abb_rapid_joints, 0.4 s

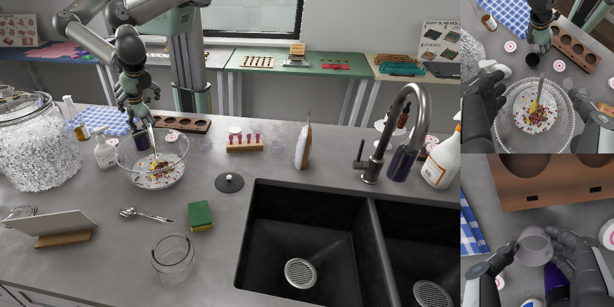R joints 77 -7 -112 82 -68 -10 77, 401 98 936, 0 0 -100, -22 98 0, 48, tips 0 -38 145, 23 20 146, 0 28 147, -23 20 146. L joints 111 43 -124 81 -73 49 88, 526 265 1184, -30 -42 -85, -79 61 -3, 99, tips 0 59 145, 23 -58 147, 0 -57 147, -23 -58 146. Torso joints 930. Base. Camera 1113 936 1597, -69 -38 -62, -47 88 -3
T_ROB_R: MoveAbsJ [76.9,-7.3,-112.2,82.2,-68.0,-10.4,77.2], vmax, fine, tool0;
T_ROB_R: g_MoveTo 48.3;
T_ROB_R: Set_thumb [0.0,-38.0,144.5];
T_ROB_R: Set_index [23.0,20.2,146.4];
T_ROB_R: Set_middle [0.0,28.1,146.5];
T_ROB_R: Set_ring [-23.0,19.5,146.3];
T_ROB_L: MoveAbsJ [111.4,43.4,-124.5,81.3,-72.6,49.3,87.9], vmax, fine, tool0;
T_ROB_L: g_MoveTo 99.1;
T_ROB_L: Set_thumb [0.0,59.4,145.0];
T_ROB_L: Set_index [23.0,-57.9,146.7];
T_ROB_L: Set_middle [0.0,-57.4,146.8];
T_ROB_L: Set_ring [-23.0,-58.1,146.5];
Set_torso [930.1];
Set_base [0.0,0.0,0.0];

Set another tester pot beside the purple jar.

T_ROB_R: MoveAbsJ [76.6,-7.3,-112.5,81.8,-67.6,-10.4,76.9], vmax, fine, tool0;
T_ROB_R: g_MoveTo 33.6;
T_ROB_R: Set_thumb [0.0,-26.1,142.8];
T_ROB_R: Set_index [23.0,14.8,144.7];
T_ROB_R: Set_middle [0.0,21.8,145.6];
T_ROB_R: Set_ring [-23.0,14.7,145.3];
T_ROB_L: MoveAbsJ [111.4,43.3,-124.6,81.1,-72.6,49.4,87.8], vmax, fine, tool0;
T_ROB_L: g_MoveTo 49.6;
T_ROB_L: Set_thumb [0.0,31.9,145.4];
T_ROB_L: Set_index [23.0,-36.1,147.0];
T_ROB_L: Set_middle [0.0,-31.1,147.1];
T_ROB_L: Set_ring [-23.0,-36.4,146.8];
Set_base [0.2,-0.1,0.0];
